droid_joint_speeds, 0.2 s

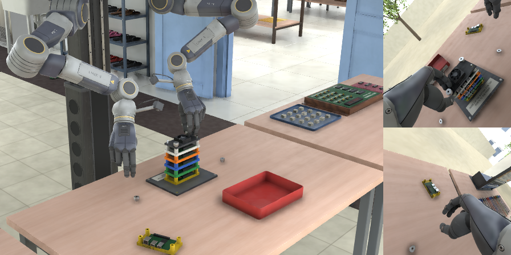R joints 55 75 -126 106 26 -77 120, 436 -273 946, 0 0 -100, 74 -68 0, 22, tips 15 28 124, 24 65 126, 7 66 126, -10 41 65, -22 39 59. L joints 21 82 -135 117 16 -64 113, 362 48 959, 0 1 -100, -95 31 0, 20, tips 15 -28 124, 24 -63 125, 6 -64 125, -10 -42 57, -22 -41 52. Torso joints 735. Base. Camera 1619 -1250 1686, -64 67 -37, 72 69 1

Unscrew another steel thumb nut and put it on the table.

[0.00, 0.00, 0.00, 0.00, 0.00, 0.01, 0.00, 0.77, 0.000, 0.000, 0.000, 0.000, 0.000, 0.000, 0.000, 0.000, 0.000, 0.000, 0.000, 0.000, 0.000, 0.000, 0.000, 0.64, 0.34, -0.11, -0.19, -0.28, 2.06, -1.80, 0.77, 0.000, 0.000, 0.000, 0.000, 0.000, 0.000, 0.000, 0.000, 0.000, 0.000, 0.008, 0.019, 0.002, 0.001, 0.016, 0.000, 0.000, 0.000, 0.00]
